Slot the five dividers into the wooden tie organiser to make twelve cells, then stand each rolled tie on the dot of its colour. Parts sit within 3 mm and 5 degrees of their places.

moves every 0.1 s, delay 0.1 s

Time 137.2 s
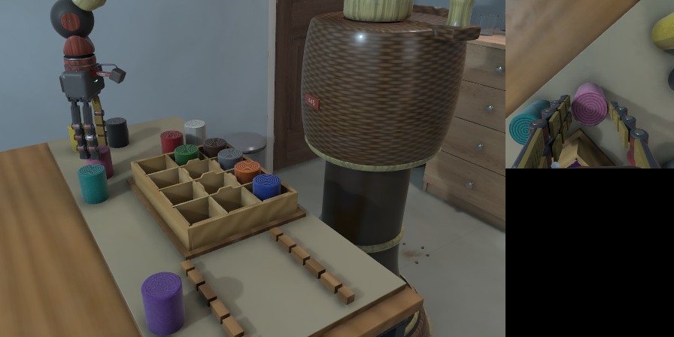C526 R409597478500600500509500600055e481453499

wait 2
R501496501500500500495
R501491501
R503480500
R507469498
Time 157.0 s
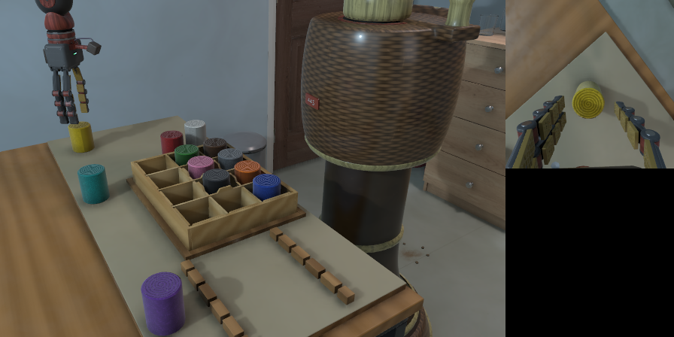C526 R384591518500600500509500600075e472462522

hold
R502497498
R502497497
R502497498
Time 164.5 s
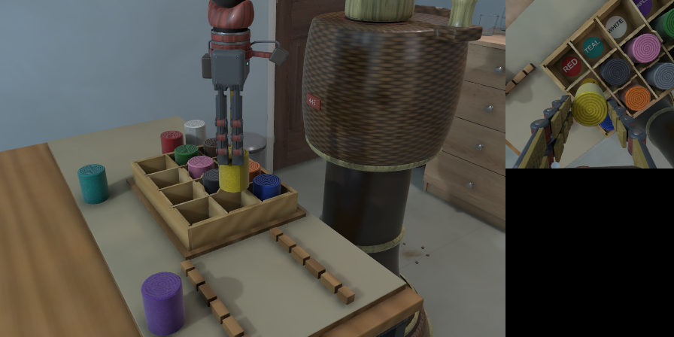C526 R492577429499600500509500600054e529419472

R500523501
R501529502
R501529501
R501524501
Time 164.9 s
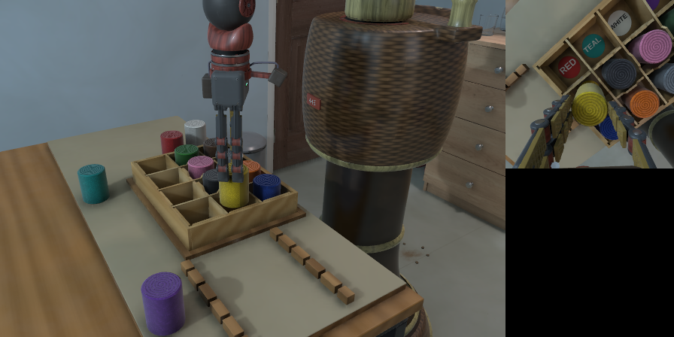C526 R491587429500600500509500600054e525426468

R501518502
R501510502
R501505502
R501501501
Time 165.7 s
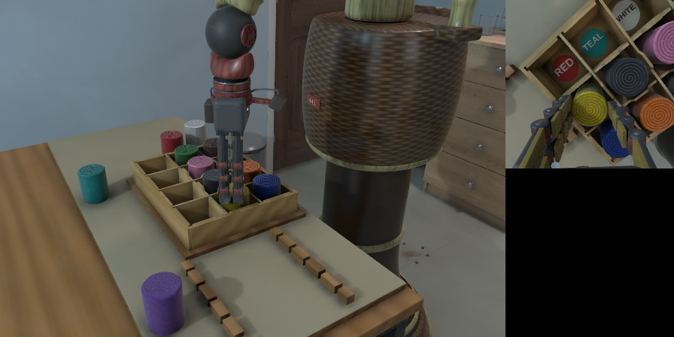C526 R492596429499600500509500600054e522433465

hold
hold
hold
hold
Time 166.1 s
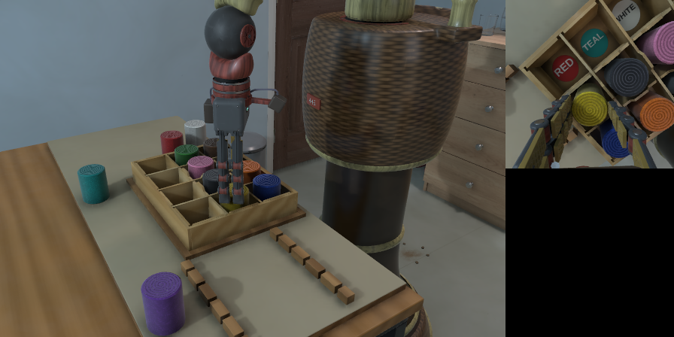C526 R492596429500600500509500600056e522433464

R501498501
hold
hold
hold
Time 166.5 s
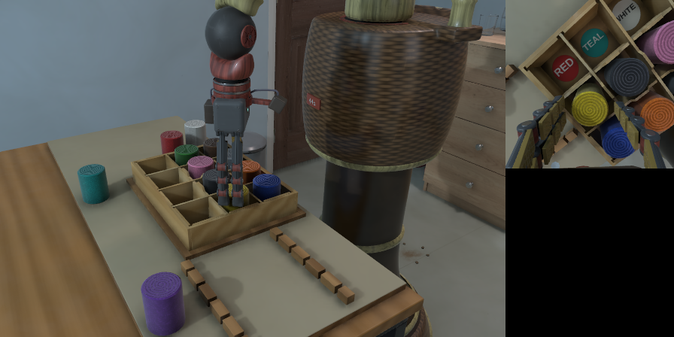C526 R492597429499600500509500600075e522433464

R500492501
R499485498
R495478487
R491475475
R485478460
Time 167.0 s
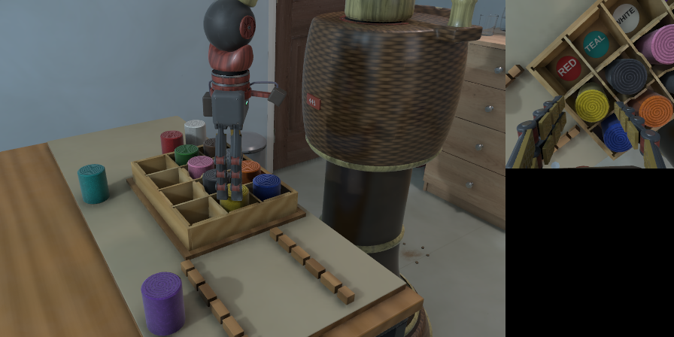C526 R491592427499600500509500600075e524430465

R482487451
R481495448
R481498448
R480499448
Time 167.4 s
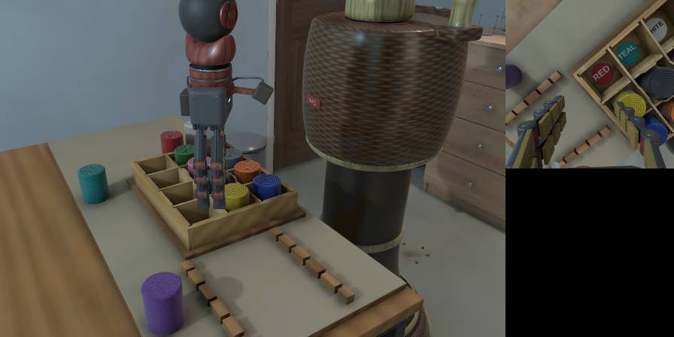C526 R484586407499600501509500600075e523433458

R481499448
R481500448
R481502449
R483504453
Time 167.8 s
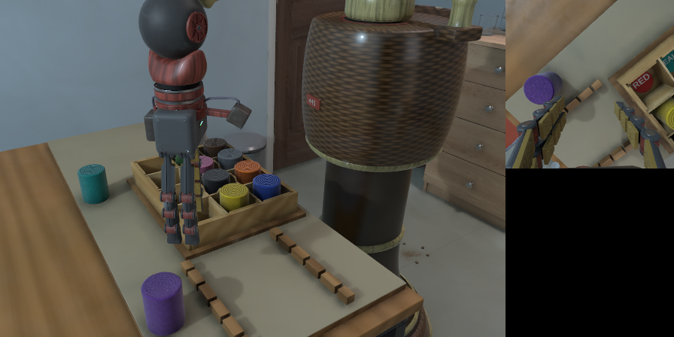C526 R476587384500600501509499600075e520445448

R485506459
R490507473
R495506487
R499503497
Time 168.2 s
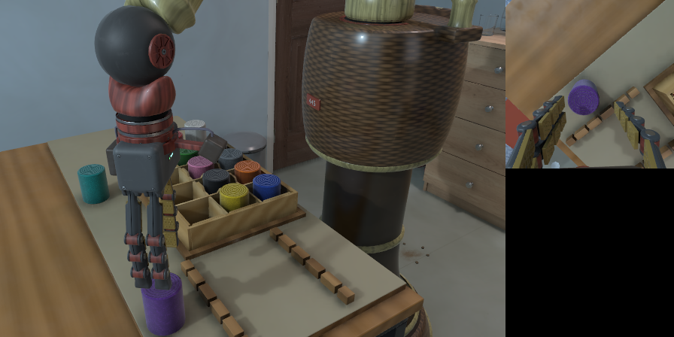C526 R470590366500600501509499600075e518460440

hold
hold
hold
hold
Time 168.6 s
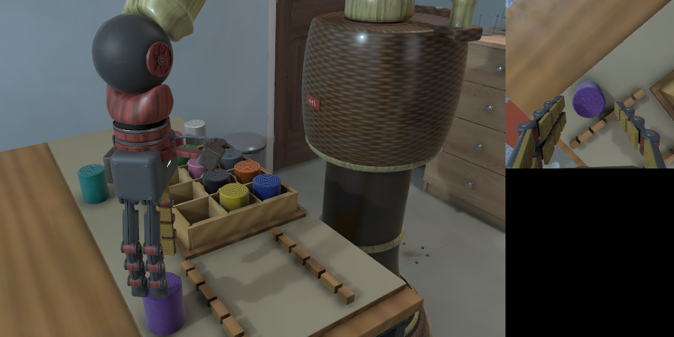C526 R470591365499600500509500600075e518462439

R500504500
R500510501
R501514502
R500512501
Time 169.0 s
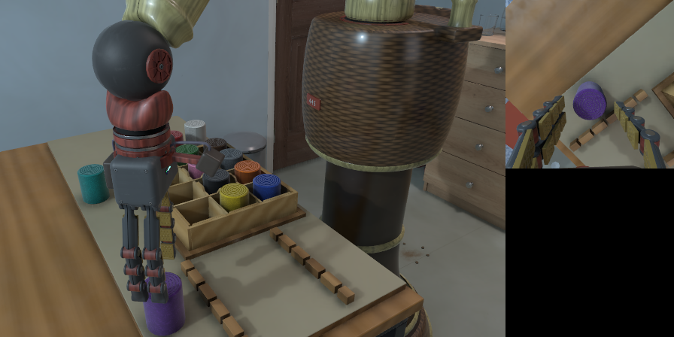C526 R470594365499600500509500600075e518464439

R501506501
hold
R501497502
hold
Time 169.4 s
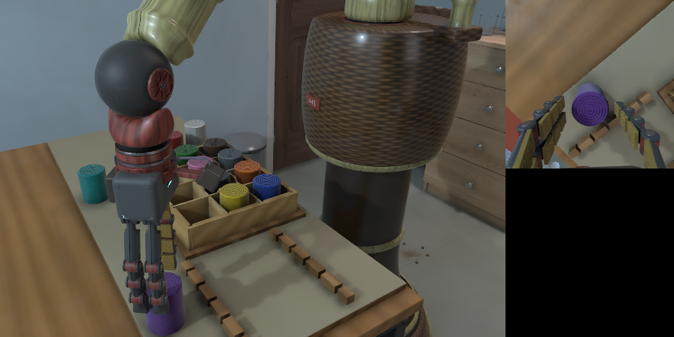C526 R469598365499600500509500600075e517467438

hold
hold
R501498501500500500477
hold
hold
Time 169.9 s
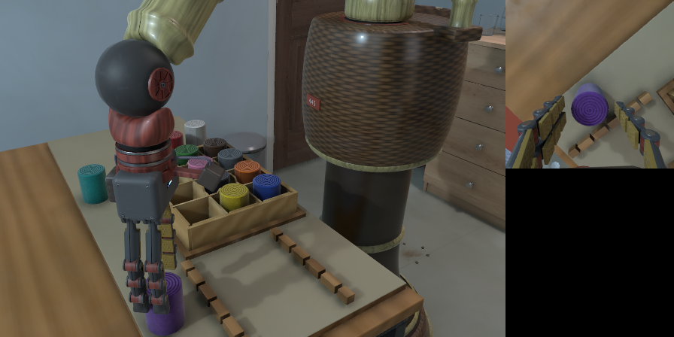C526 R470598365499600500509500600075e517467438

hold
hold
hold
hold
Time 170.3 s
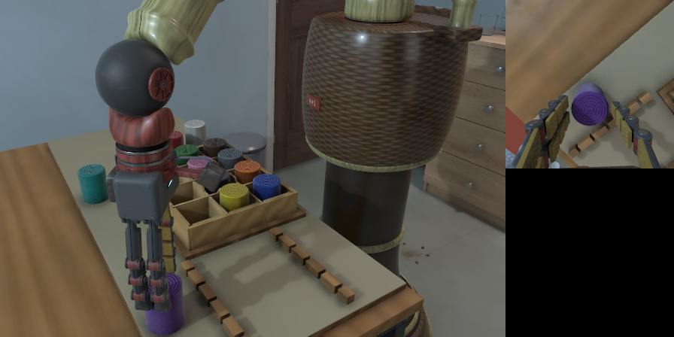C526 R470597365499600500509500600060e517467438

hold
R500498502500500500494
hold
R500495502
R501490502
R500479504
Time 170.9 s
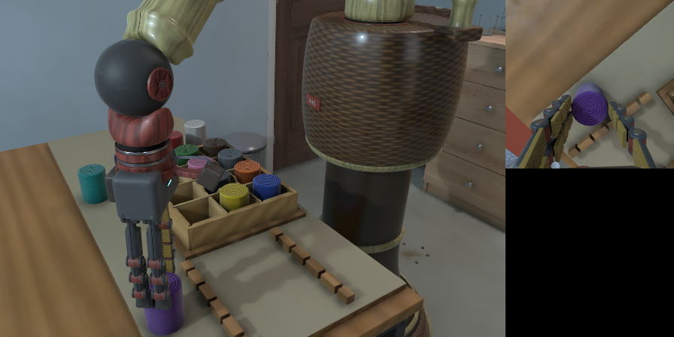C526 R469597365500600500509500600055e517467438

R499467509
R497461519
R495462532
R492468544
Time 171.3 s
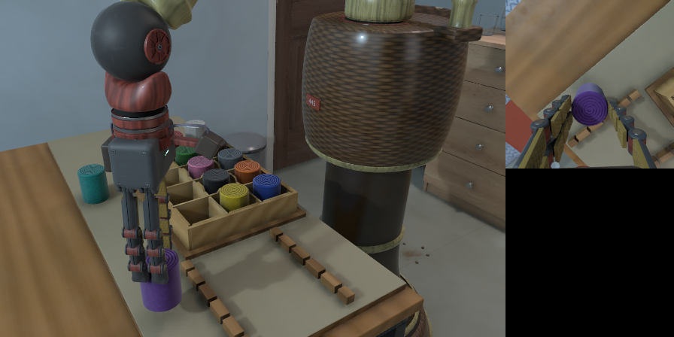C526 R469586368499600500509501600055e518456442

R490475550
R489484553
R490490554
R490493555
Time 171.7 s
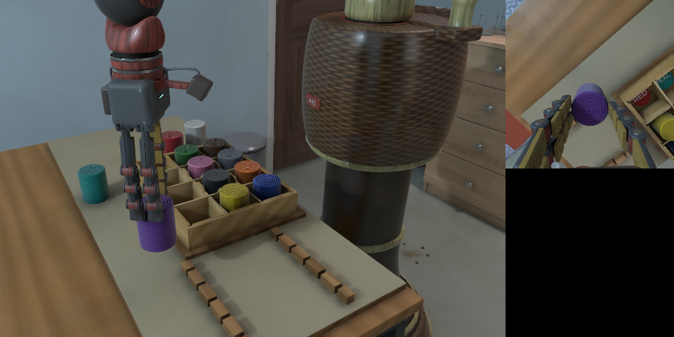C526 R464576388499600499509501600054e516440453

R490495555
R490496555
R490496556
R489496555
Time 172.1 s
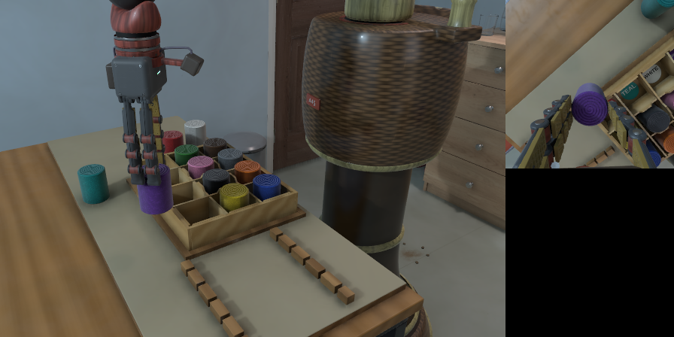C526 R459575410499600499509501600054e513432465

R489496555
R489496555
R490496555
R490497555
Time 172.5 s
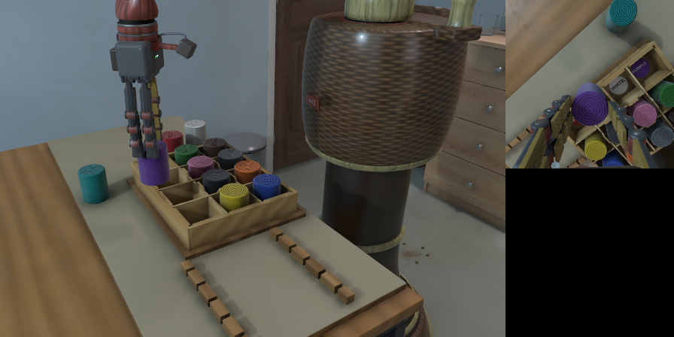C526 R454574433499600499509501600054e510426477

R489497555
R490499552
R492502547
R493504535
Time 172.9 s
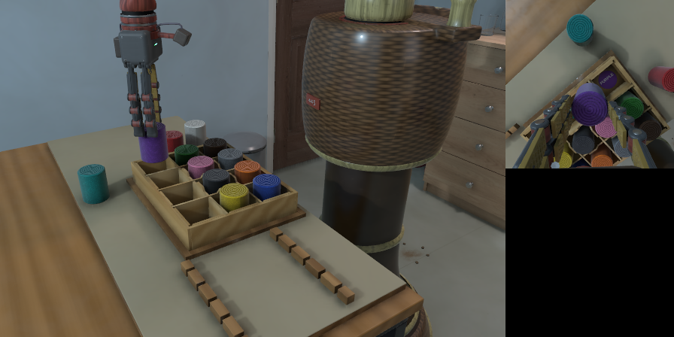C526 R449574455500600499509501600054e507422488

R497506522
R499504510
R500501504
hold
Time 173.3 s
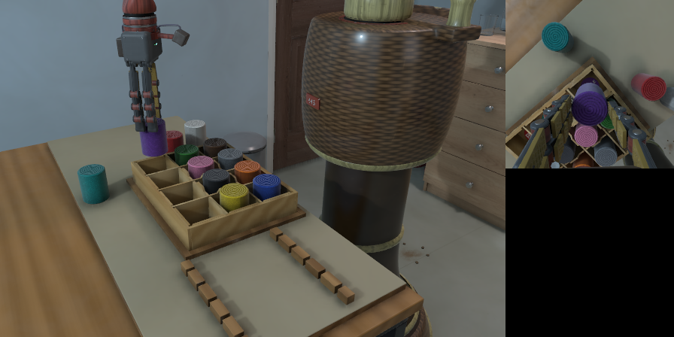C526 R446576466500600500509500600054e505423493

hold
R501503501
R501508501
R501517501
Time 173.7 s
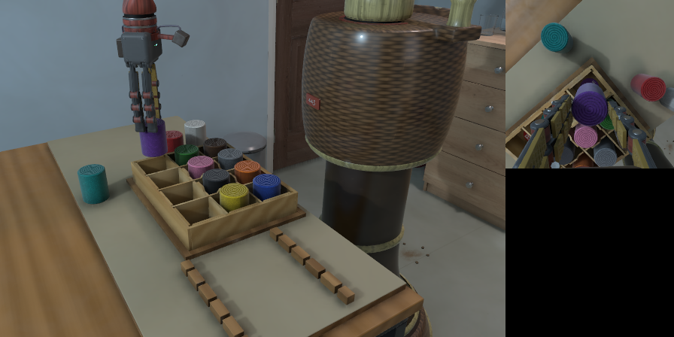C526 R446577466499600500509500600054e505423493

R500523501
R501529501
R500529501
R501524501
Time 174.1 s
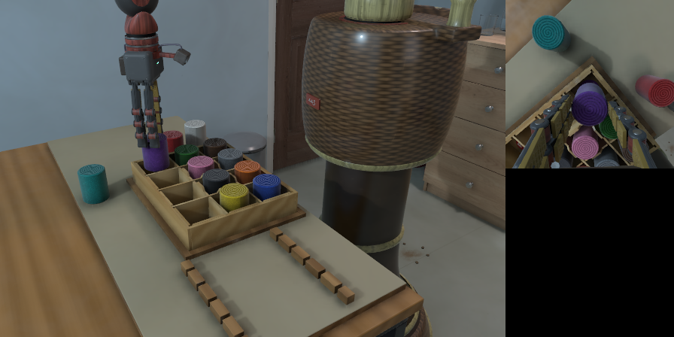C526 R446587466500600500509500600054e500430491

R501518501
R501510501
R502506502
hold
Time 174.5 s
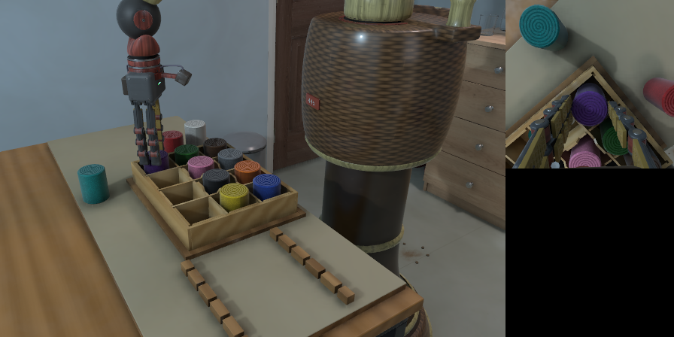C526 R446596466500600500509500600054e497437490

hold
hold
R500499501500500500520
hold
hold
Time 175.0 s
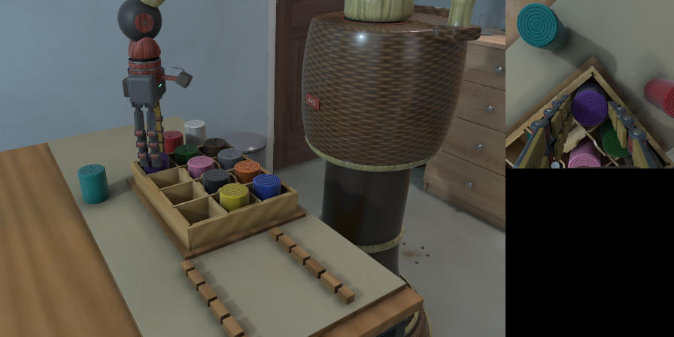C526 R446596466499600500509500600054e497437490

R501498501
R501498501
hold
hold
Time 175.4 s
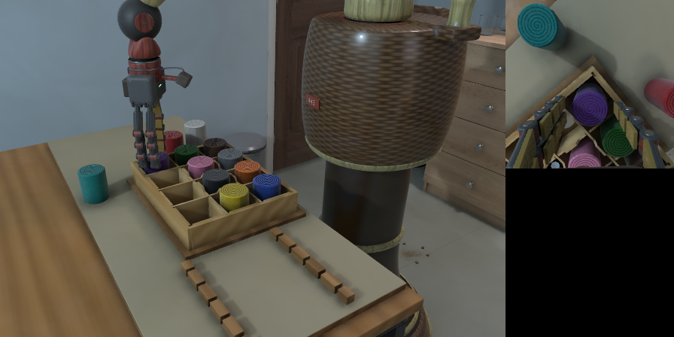C526 R446596466499600500509500600075e497437490

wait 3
R501493501
R501487502
R501480505
R504478512
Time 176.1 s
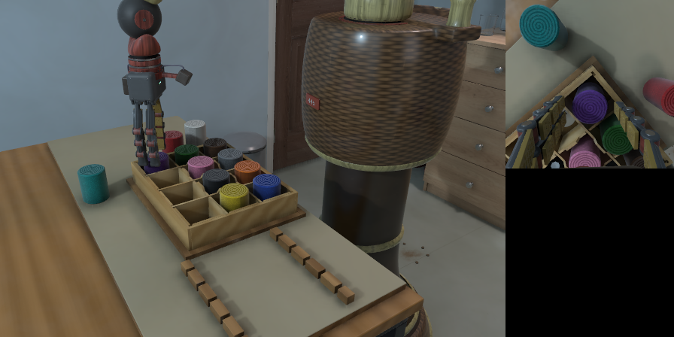C526 R446594466499600500509500600075e498436490

R507483525
R512492538
R514498547
R514499551
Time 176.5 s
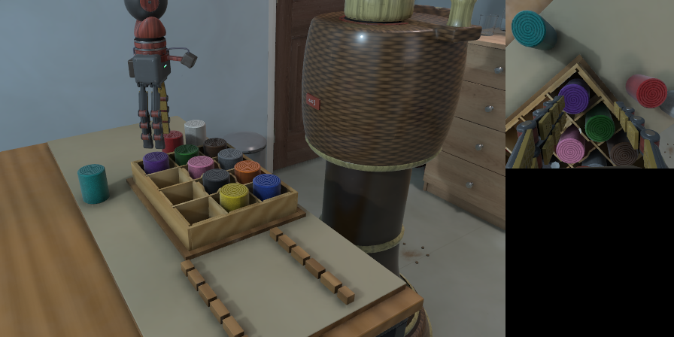C526 R449588475499600500509500600075e501429496

R516499553
R516499554
R516499553
R516499552
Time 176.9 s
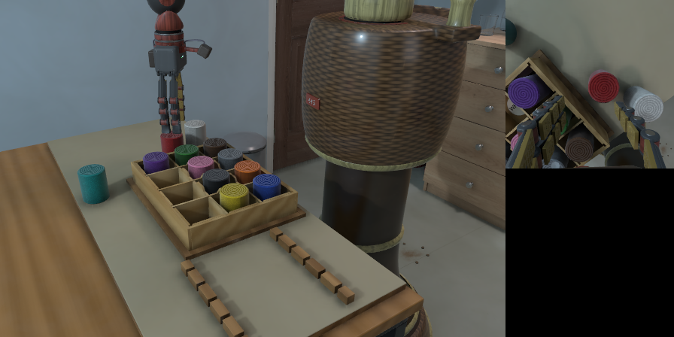C526 R455588497499600500509501600075e502425509

R515500547
R512503540
R508506526
R505507514
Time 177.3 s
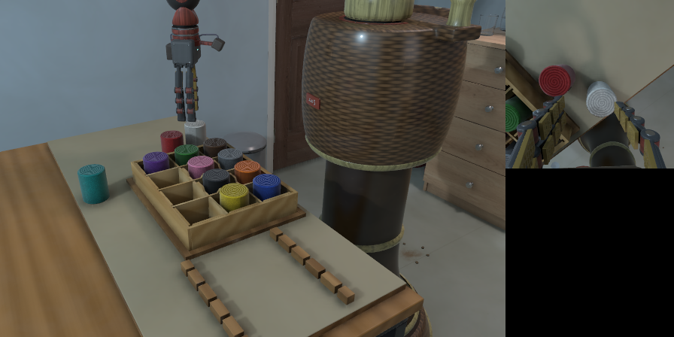C526 R460589517499600499509501600075e502423521

hold
hold
R501498499
hold
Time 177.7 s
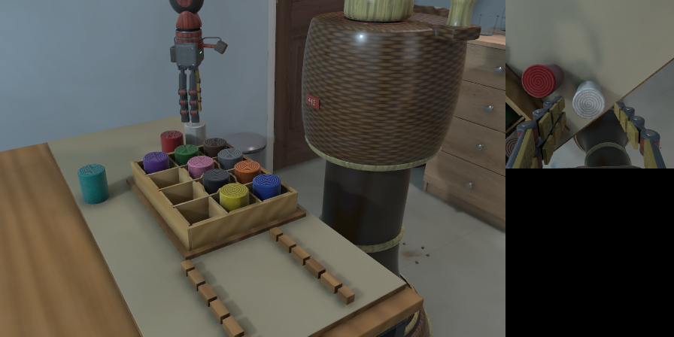C526 R461591520499600500509500600075e502425523

hold
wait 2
R501499499
hold
hold
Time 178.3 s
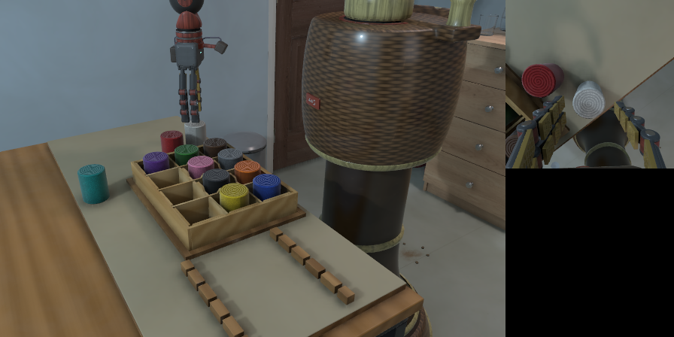C526 R461591520499600500509500600075e502425523

hold
R501501500
R501504500
R501509500
R501513500
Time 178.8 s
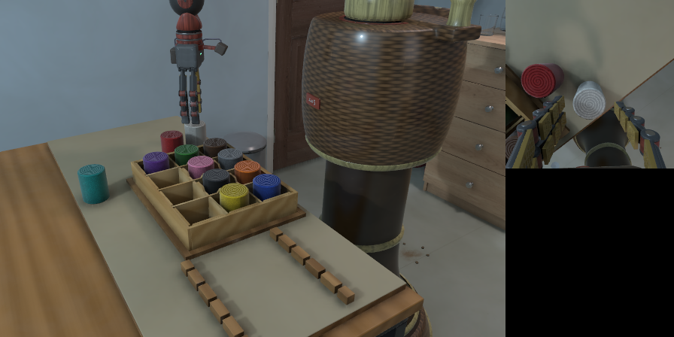C526 R461592520499600500509500600075e501426523

R501512500
R501507500
R501502500
hold
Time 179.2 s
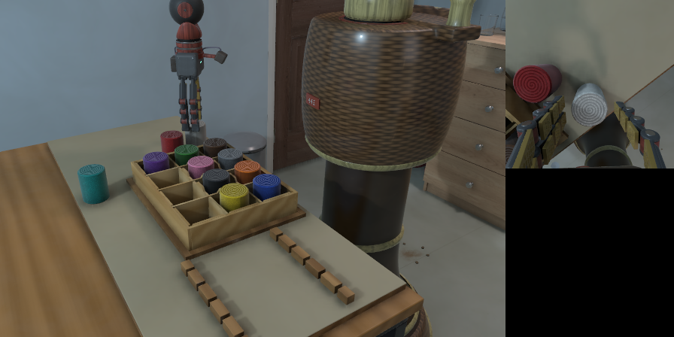C526 R461597520500600500509500600075e498430522

hold
R501498500500500500477
hold
hold
hold
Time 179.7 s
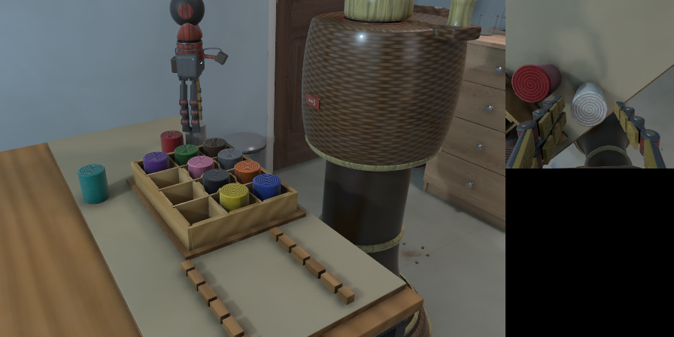C526 R461598520500600500509500600075e498430523

hold
hold
hold
hold
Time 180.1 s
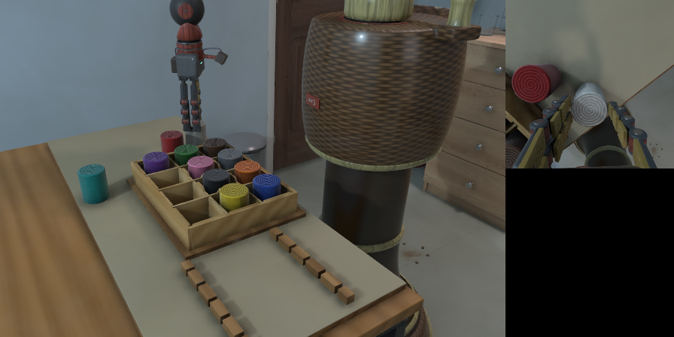C526 R461598520500600500509500600055e498430523

R501498500
R501493500500500500495
R501487500
R501475498
R501465495
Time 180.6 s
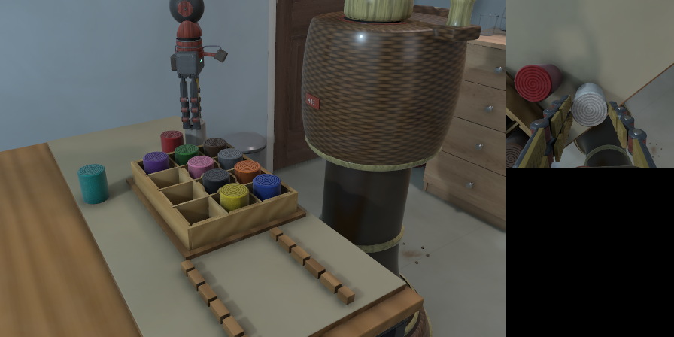C526 R461595520500600500509500600055e499428523

R500458487
R499458477
R497464465
R497473455
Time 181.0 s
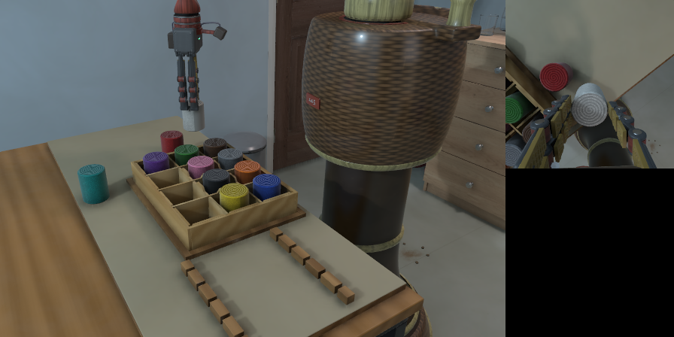C526 R461580515499600500509500600054e508417520

R496482450
R496489448
R496494448
R497498448
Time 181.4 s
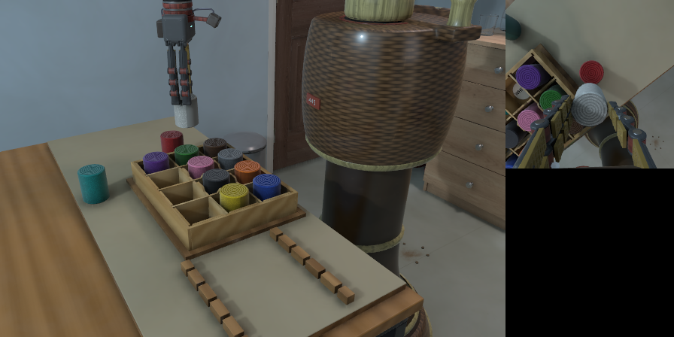C526 R459572495499600501509499600054e512413509

R496500448
R496501448
R496502448
R496503449
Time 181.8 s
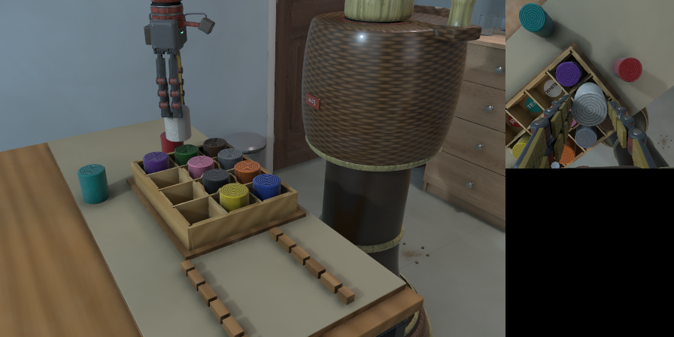C526 R458572473500600501509499600054e512416497

R496504454
R497506462
R499508476
R500507489
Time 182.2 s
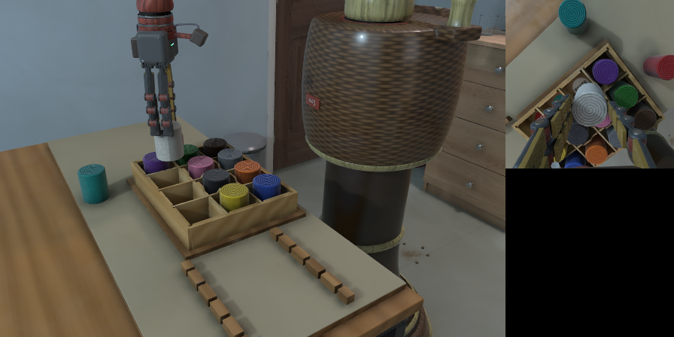C526 R457574453500600501509499600054e511421486

R500503497
hold
hold
hold
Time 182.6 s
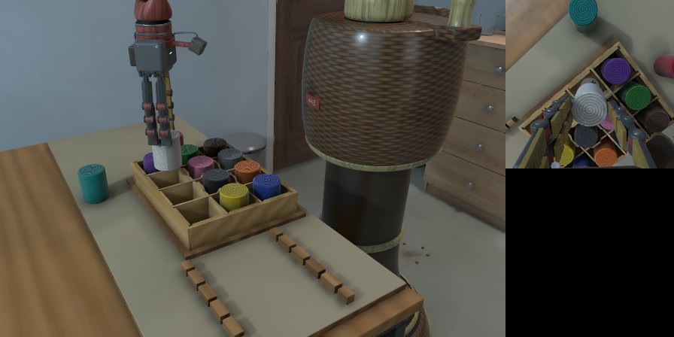C526 R456577450500600500509500600054e510423484

hold
R500499502
hold
hold
hold
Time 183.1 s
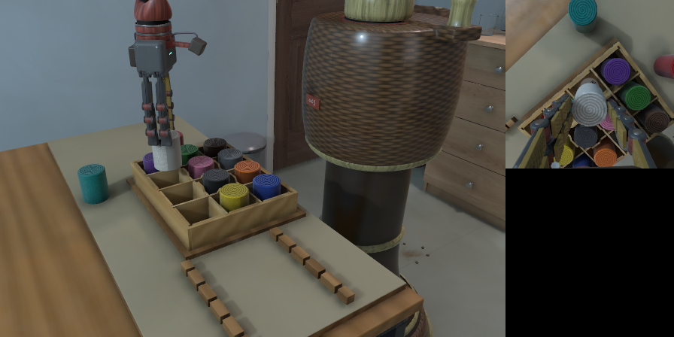C526 R456577450500600500509500600054e510423484

R500502502
R500507501
R501517501
R501524501
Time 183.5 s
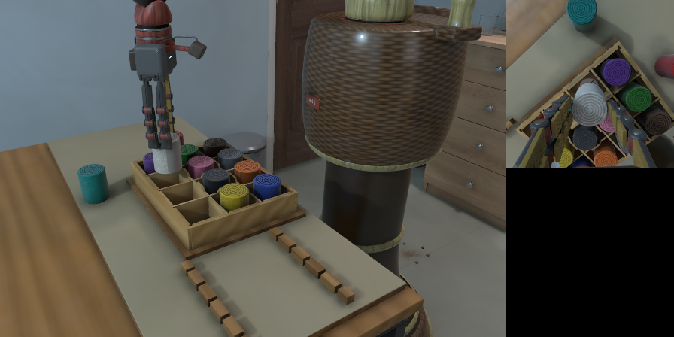C526 R456579450500600500509500600054e509424484

R501529502
R500528501
R500524501
R500517501
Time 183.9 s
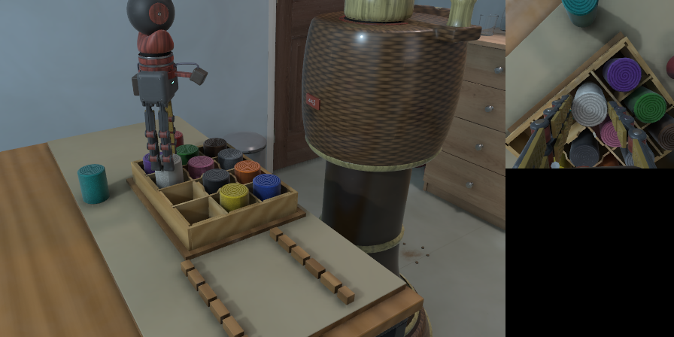C526 R456592450500600501509499600054e504433481

R501510502
R501505502
R501501501
hold
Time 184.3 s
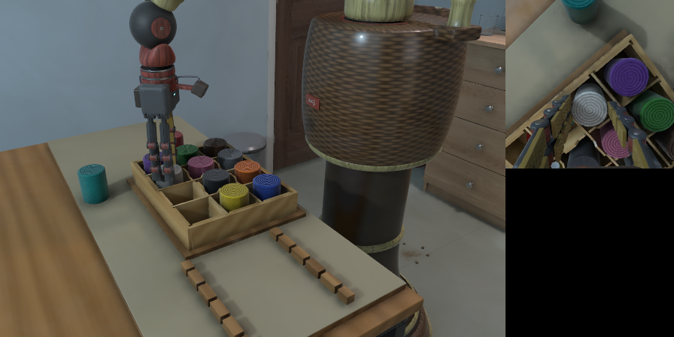C526 R456596450500600500509500600054e502437480

hold
R501499501500500500520
hold
hold
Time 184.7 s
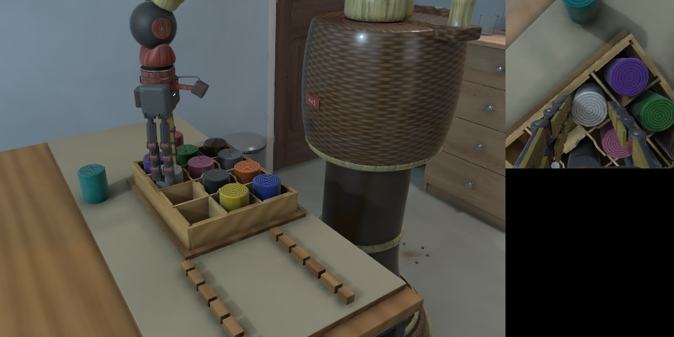C526 R456596450499600501509499600054e502437480

hold
hold
hold
hold
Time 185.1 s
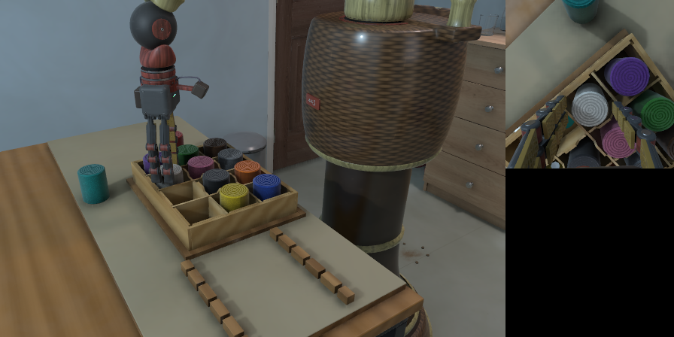C526 R456597450500600501509499600073e502437480

hold
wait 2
R500493501
R500487501
R497480501
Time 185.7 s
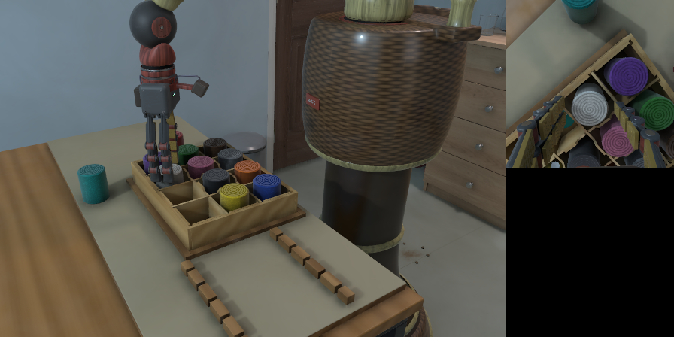C526 R456595450500600501509500600075e503437480

R493477502
R480483503
R467491504
R456498505
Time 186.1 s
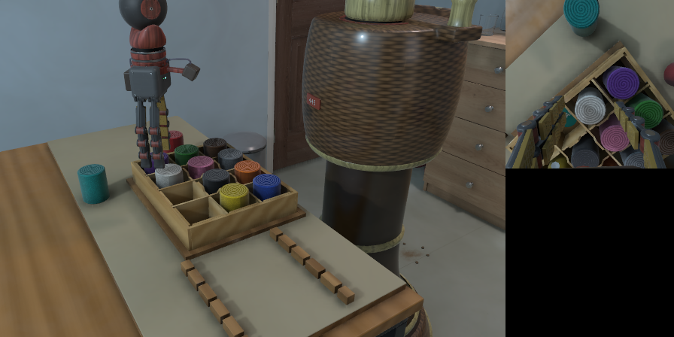C526 R451588450499600500509500600075e503432482

R450499505
R448498505
R450497505
R456499505
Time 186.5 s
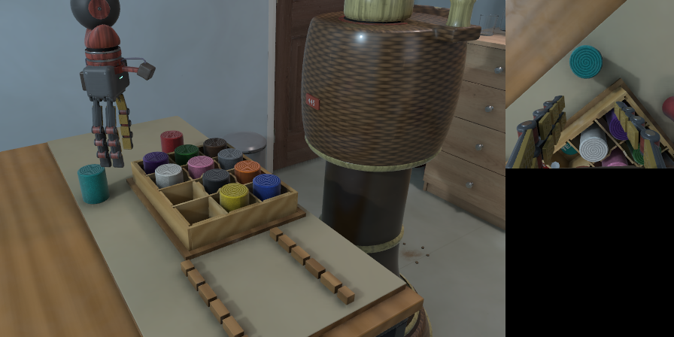C526 R429588451500600501509499600075e494440484

R463502505
R476505503
R488506502
R497504501
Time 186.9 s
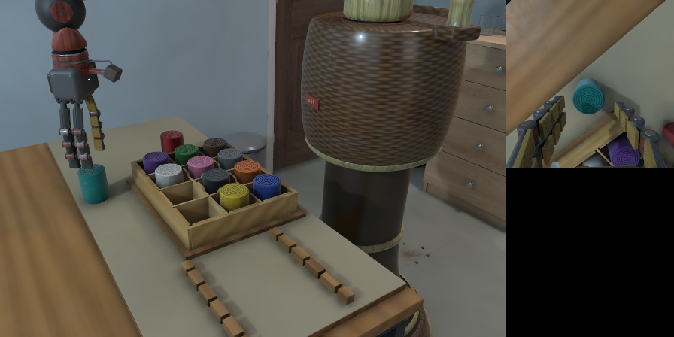C526 R415590452500600501509499600075e487449485

hold
R501498501
hold
hold
